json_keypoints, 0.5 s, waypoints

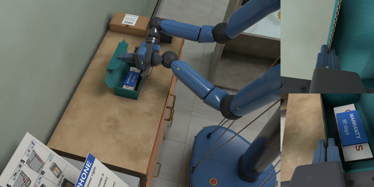R 587 -53 55, 1 82 -57, 100 -1 0, 6. L 686 14 169, 98 -1 -22, -22 0 -98, 2. Base. Camera 379 818 1040, 16 -58 -80, -96 -27 1
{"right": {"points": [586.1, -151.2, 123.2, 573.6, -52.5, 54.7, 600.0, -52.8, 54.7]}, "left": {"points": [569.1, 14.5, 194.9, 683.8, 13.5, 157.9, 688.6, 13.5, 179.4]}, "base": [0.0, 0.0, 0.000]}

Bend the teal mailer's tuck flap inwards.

{"right": {"points": [583.7, -151.8, 122.8, 575.9, -53.3, 53.9, 595.9, -53.8, 53.9]}, "left": {"points": [503.8, 15.9, 149.7, 624.2, 14.8, 146.3, 623.0, 14.8, 167.1]}, "base": [-0.1, -0.4, 0.000]}
